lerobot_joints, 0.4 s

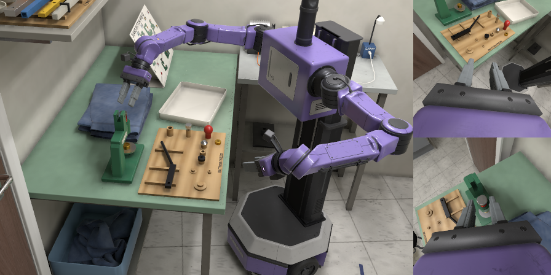R joints 96 28 92 67 77 59 -16, 729 -73 230, 56 46 -69, 64 -77 1, 34. L joints 74 92 108 96 117 91 -108, 464 378 197, 20 -80 -57, -98 -21 -3, 37. Torso joints 686. Base. Camera 1045 1252 1027, -35 -74 -58, -91 42 3
{"right_j1.pos": 96.1, "right_j2.pos": 28.2, "right_j3.pos": 92.4, "right_j4.pos": 67.3, "right_j5.pos": 77.1, "right_j6.pos": 59.0, "right_j7.pos": -16.5, "right_grip.pos": 36, "left_j1.pos": 73.5, "left_j2.pos": 92.4, "left_j3.pos": 108.3, "left_j4.pos": 96.2, "left_j5.pos": 117.0, "left_j6.pos": 91.5, "left_j7.pos": -107.7, "left_grip.pos": 40, "t1.pos": 685.8, "forward.pos": 0.0, "left.pos": 0.0, "turn_left.pos": 0.0}

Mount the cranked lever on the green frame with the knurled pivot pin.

{"right_j1.pos": 96.3, "right_j2.pos": 28.0, "right_j3.pos": 92.4, "right_j4.pos": 67.0, "right_j5.pos": 77.1, "right_j6.pos": 59.1, "right_j7.pos": -16.6, "right_grip.pos": 36, "left_j1.pos": 75.1, "left_j2.pos": 93.1, "left_j3.pos": 105.7, "left_j4.pos": 118.5, "left_j5.pos": 114.3, "left_j6.pos": 61.9, "left_j7.pos": -73.1, "left_grip.pos": 40, "t1.pos": 685.8, "forward.pos": -0.1, "left.pos": 0.0, "turn_left.pos": 0.0}
